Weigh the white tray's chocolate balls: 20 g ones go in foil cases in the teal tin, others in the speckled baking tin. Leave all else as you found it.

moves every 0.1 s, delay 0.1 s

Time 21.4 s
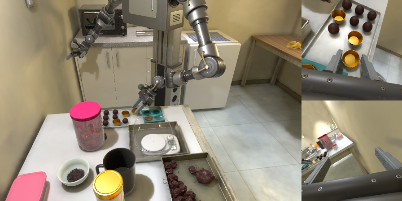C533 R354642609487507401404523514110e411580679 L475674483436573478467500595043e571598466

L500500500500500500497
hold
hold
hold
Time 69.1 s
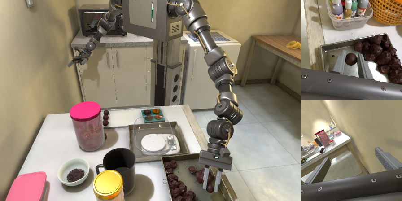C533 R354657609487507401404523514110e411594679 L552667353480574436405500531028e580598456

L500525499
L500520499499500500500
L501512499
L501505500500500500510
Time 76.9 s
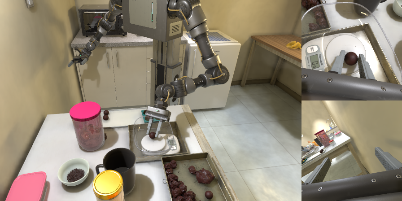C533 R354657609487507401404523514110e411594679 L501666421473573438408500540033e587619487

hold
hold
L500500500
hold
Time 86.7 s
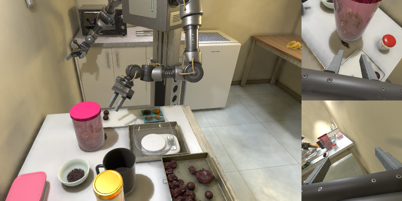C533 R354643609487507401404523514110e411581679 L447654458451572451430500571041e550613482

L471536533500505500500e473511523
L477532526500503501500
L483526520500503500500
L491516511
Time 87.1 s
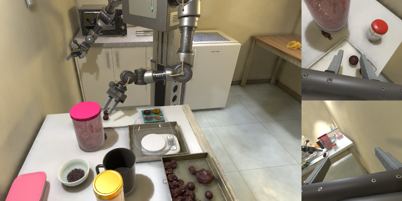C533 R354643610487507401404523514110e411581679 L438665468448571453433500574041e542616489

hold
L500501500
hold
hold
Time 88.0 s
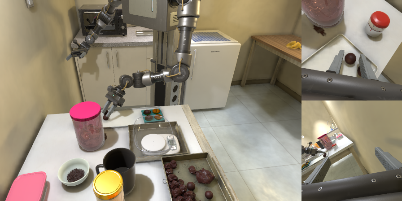C533 R354643609487507401404523514110e411581679 L435673469447571454434500575038e539617492

L499509498
L499504499500500500497
hold
L500500500501500500497
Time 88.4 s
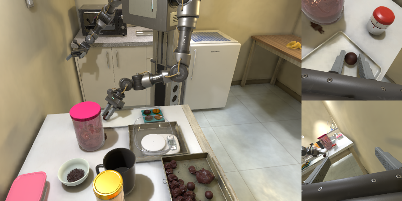C533 R354643609487507401404523514110e411581679 L435675468447571454434500575032e538617493

hold
hold
hold
L513489491499496500500
L526479481499493500500
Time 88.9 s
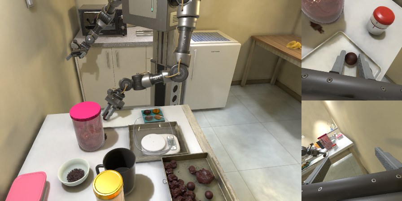C533 R354643609487507401404523514110e411581679 L435675468447572454434500575030e538617493

L538469472500490500500e530496486
L542467469500489500500
L545464468500487500500
L545464468500487500500
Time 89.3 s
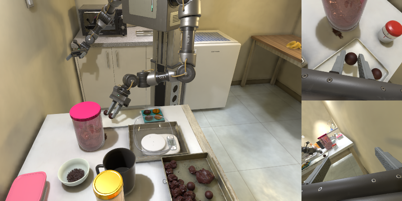C533 R354643609487507401404523514110e411581679 L449664458454572448425500566030e550615486

L544464468500487500500e524481467
L545465466500487500500e522478463
L546468465500487500500e521473460
L548475465500487500500e525473466
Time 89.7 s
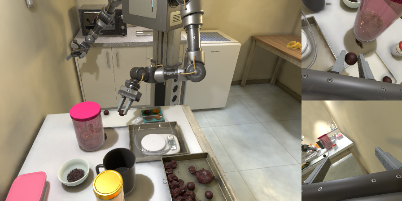C533 R354643610487507401404523514110e411581679 L466650446463572441415500553030e560607473

L550490464499488500500e536481485
L550506463499489499500e544492508
L548523465500490499500
L544532468500492500500
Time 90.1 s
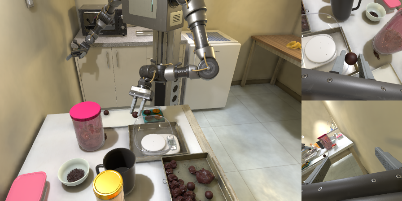C533 R354643609487507401404523514110e411581679 L482647434472572436409500541030e571603471

L538538474500494500500
L530537479500496500500
L522529484500497500500
L516521489500498500500
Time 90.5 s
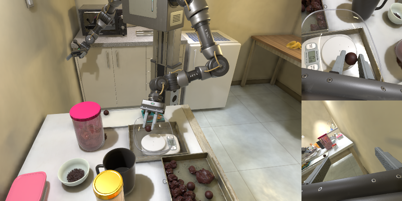C533 R354643609487507401404523514110e411581679 L497660424478572434405500532030e581603478

L509511494
L503505498500499500510
hold
L499500501500500500500
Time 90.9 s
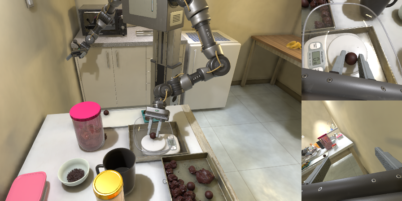C533 R354643609487507401404523514110e411581679 L501666421479572434405500530030e583603479

hold
hold
hold
hold
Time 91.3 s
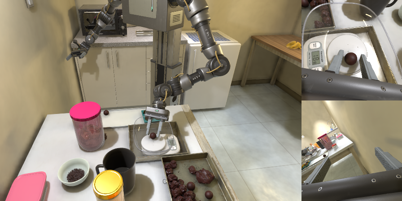C533 R354643609487507401404523514110e411581679 L501666421479572434405500530040e582603479

hold
hold
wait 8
L500501500500500500497
L500502500
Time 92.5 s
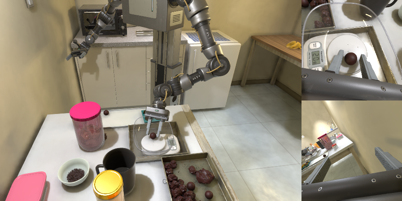C533 R354643609487507401404523514110e411581679 L501666421479572434405500530040e582603479

hold
hold
L500500500500500500497
hold
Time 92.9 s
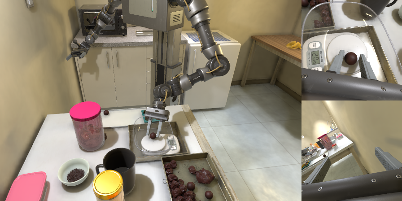C533 R354643609487507401404523514110e411581679 L501666421479572434405500530037e582603479

L500500500500500500497
hold
L501500500500500500497
hold
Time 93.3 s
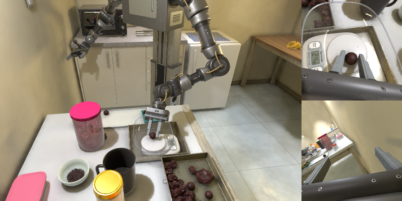C533 R354643609487507401404523514110e411581679 L501666421479572434405500530031e582603479

hold
hold
L501487507500503500500
L502474516500506500496
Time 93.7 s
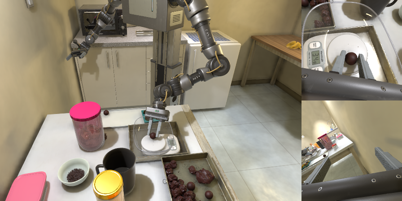C533 R354643609487507401404523514110e411581679 L501666421479572434405500531030e583602479

L504464529501511500509
L506465539501515499500
L508467546501518499500
L508471550501518499500e533477502
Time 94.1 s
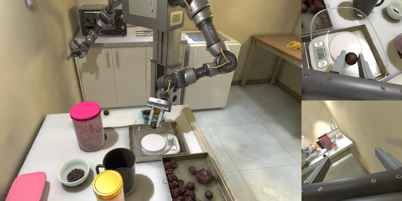C533 R354643609487507401404523514110e411581679 L503653433470572438411500545030e595594477

L508482552501518500500e529482509
L508496554501518500500e524490515
L508515550501516500500e518498521
L507530545501513500500e511507525
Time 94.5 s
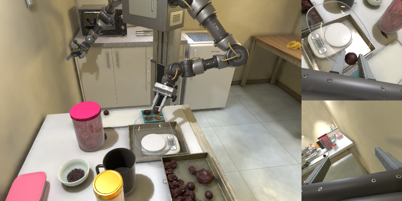C533 R354643609487507401404523514110e411581679 L506648452456573448424500564030e605589482

L506539535501509500500e504511525
L504541528500506500500e499513522
L503537521500504500500e496512518
L503529515
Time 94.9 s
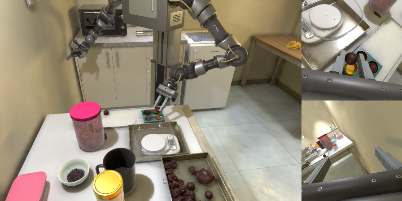C533 R354643610487507401404523514110e411581679 L508662465451574454431500573030e605594490

L502517509
hold
hold
hold
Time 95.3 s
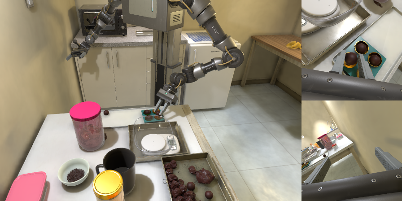C533 R354643609487507401404523514110e411581679 L509668468450574454432500574030e604595493

hold
L500500500
L500502500
L500507500500501499500
L500510500
L500510500
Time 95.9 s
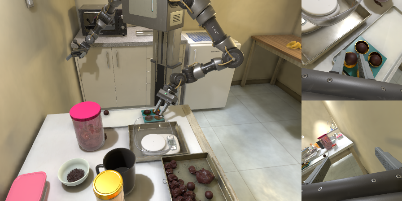C533 R354643609487507401404523514110e411581679 L509669468450574454432500574030e604596493

L500507500501500500512
hold
hold
hold
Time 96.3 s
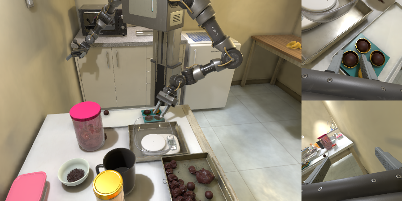C533 R354643609487507401404523514110e411581679 L509672468451575455433500574042e603596493

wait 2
L489491502499502500500
L476483504499503501500
L459481507500506501500
L450487509500507501500
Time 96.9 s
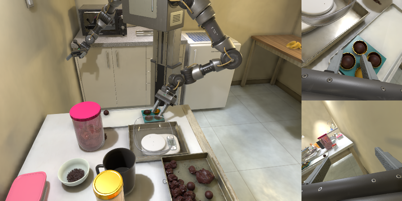C533 R354643609487507401404523514110e411581679 L505669469449574456434500575042e602597492

L444493509500508500500
L443498510500508500500
L442500509500509501500
L444502510500509501500
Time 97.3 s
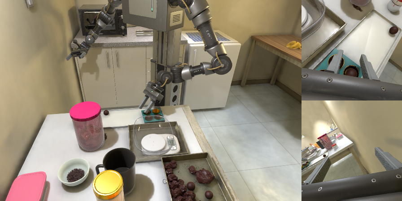C533 R354643609487507401404523514110e411581679 L482666473444574461443500582042e585608492

L444502510499508501500
L443502510499508501500
L443503511500508501500
L444502510500509501500
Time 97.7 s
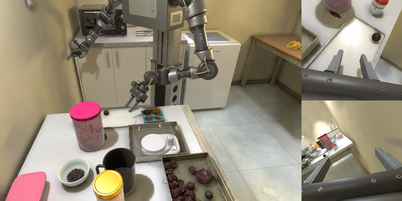C533 R354643609487507401404523514110e411581679 L461667477440572467452500588042e568614491

L448503510500508500500
L451502508500507500500
L459502507500506500500
L469501506500505501500e473503503
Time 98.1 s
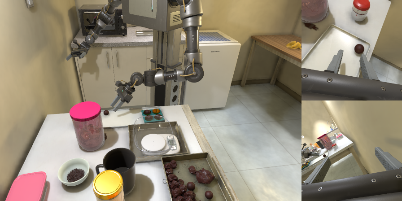C533 R354643609487507401404523514110e411581679 L443668480437572472460500592042e555616491

L483500504
hold
L499500500
hold
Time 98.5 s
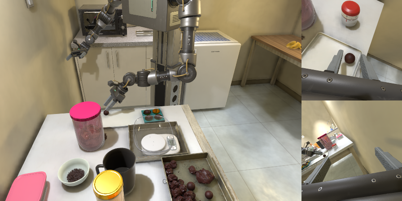C533 R354643609487507401404523514110e411581679 L435668481435572475464500593042e547617491

L500500500
L499505499
L498514499
L497520498500501500497
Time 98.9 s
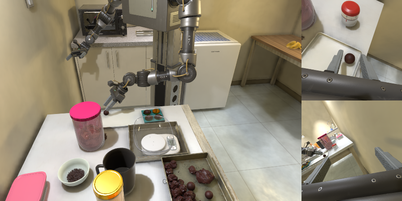C533 R354643610487507401404523514110e411581679 L434669481435572475464500593042e546617492

L497519498500501500496
L497512498
hold
hold
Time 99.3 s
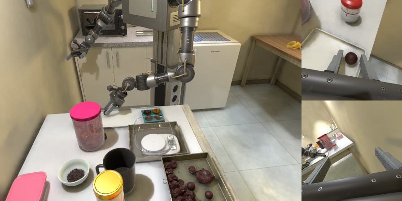C533 R354643609487507401404523514110e411581679 L433675480435572476465500594042e544617492

hold
hold
L500500500500500500497
hold
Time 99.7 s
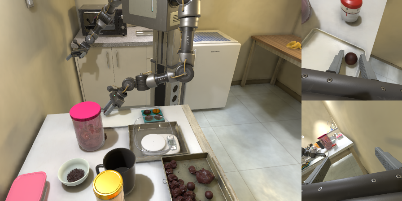C533 R354643610487507401404523514110e411581679 L433675481435572476465500594038e544617492

L500500500500500500497
hold
L501500500500500500497
hold
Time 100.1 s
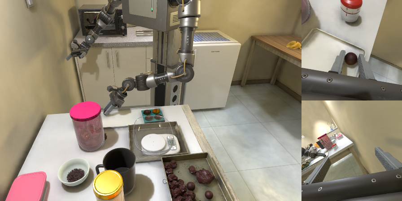C533 R354643609487507401404523514110e411581679 L433675481435572476465500594032e544617492

hold
L511492489500494500500
L523482477500489500500
L534474467500485500500e529497495
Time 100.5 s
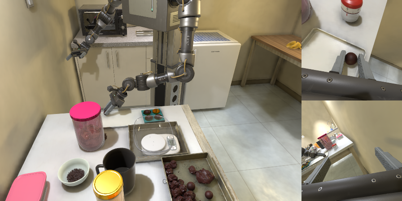C533 R354643609487507401404523514110e411581679 L435674478436572473461500592030e548617491

L539471464500483500500e531496495
L542469461500482500500e530495494
L542468461500481500500
L542468460500481500500
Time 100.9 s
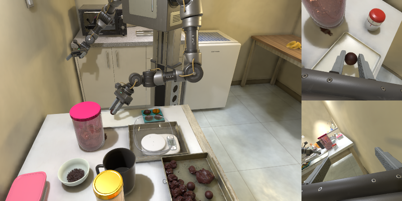C533 R354643609487507401404523514110e411581679 L448664467442572462445500583030e557616490

L542469461500481500500
L542469461500482500500
L542470460500482500500e517490487
L544475459499481500500e516489487
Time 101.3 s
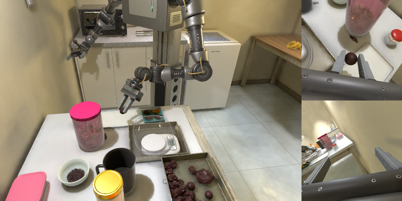C533 R354643609487507401404523514110e411581679 L464652452453572449426499568030e566612485

L546484458499481499500e517489489
L546499458500483499500e521491497
L545513458500485500500e524496507
L543527461500487500500e521499513
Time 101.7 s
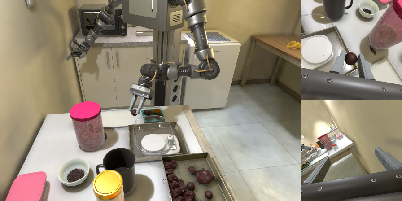C533 R354643609487507401404523514110e411581679 L480645437466572439413500549030e573608482

L539534465499489500500e515500513
L533537471500492500500
L526535477500494500500
L519528483500495500500
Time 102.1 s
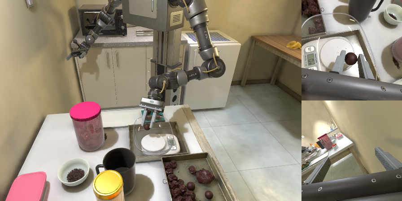C533 R354643609487507401404523514110e411581679 L495657423476572435406500535030e580608487

L514520488
L508511494
L503504498500499500510
hold
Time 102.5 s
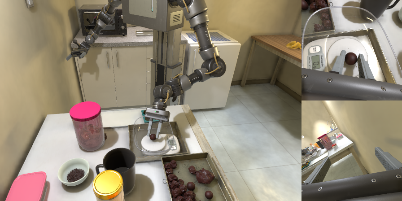C533 R354643609487507401404523514110e411581679 L502666418478572434405500531030e581608488

hold
hold
hold
hold
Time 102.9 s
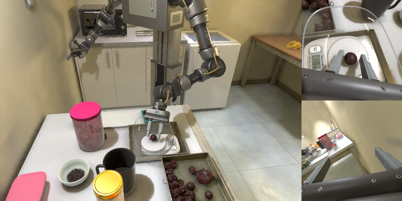C533 R354643609487507401404523514110e411581679 L501666418479572434405500530040e580608488

hold
hold
hold
hold
hold
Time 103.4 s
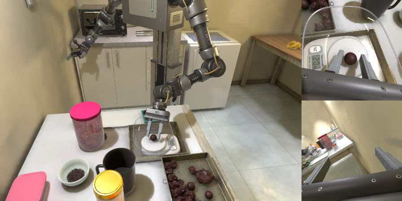C533 R354643609487507401404523514110e411581679 L501666418479572434405500530040e580608488

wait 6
L501501500500500500497
L501502500500500500496
hold
L500501500500500500497
hold
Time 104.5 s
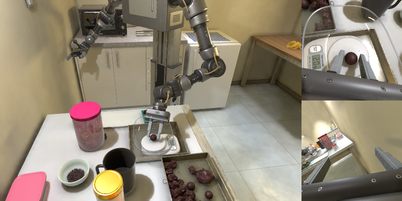C533 R354643609487507401404523514110e411581679 L502666418479572434405500530033e580608488

L500500500500500500497
hold
hold
hold
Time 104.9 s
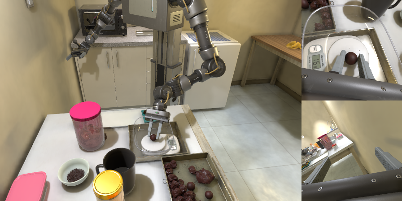C533 R354643609487507401404523514110e411581679 L502666418479572434405500530031e580608488

L501485508500503500500
L501469518500505500500
L502458532500510500500e530486502
L503459541501513499500
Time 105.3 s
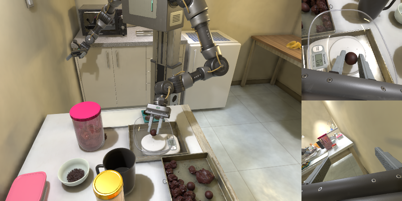C533 R354643609487507401404523514110e411581679 L502657424475572435407500536031e586605487

L504467548501518499500
L503476549501520499500
L503487550501521500500
L503494549501521500500
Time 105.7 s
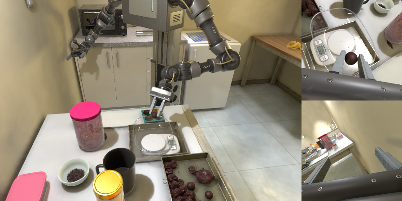C533 R354643610487507401404523514110e411581679 L503647440463573442416501555031e597599488

L503502550501521500500
L503510553501522499500
L504521554501520499500
L505530553500517499500
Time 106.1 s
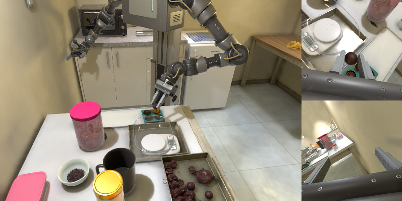C533 R354643609487507401404523514110e411581679 L504649459449574456434500576031e607592490

L504537549500513500500
L503539543500511500500
L503535534501508500500
L502528526501506500500
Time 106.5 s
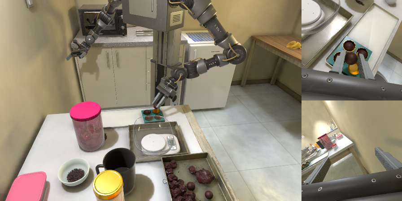C533 R354643610487507401404523514110e411581679 L506662477443574465449501586031e609594501

L501517514
hold
hold
L500499500
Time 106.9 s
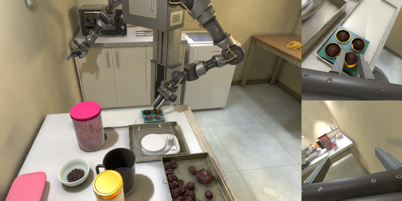C533 R354643609487507401404523514110e411581679 L506668482441574468452500588031e609596505

hold
L500502500
L500507500
L500510500
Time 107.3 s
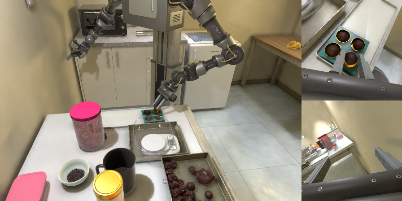C533 R354643609487507401404523514110e411581679 L506669482441574468452500588031e609596506

L500509500
L500507500500500500512
hold
L500501500
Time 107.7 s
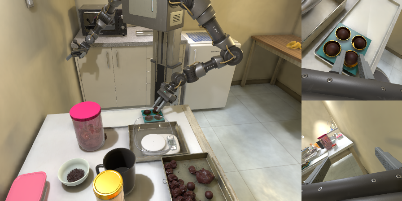C533 R354643609487507401404523514110e411581679 L506672482441574468452500587035e608597506

hold
hold
hold
hold
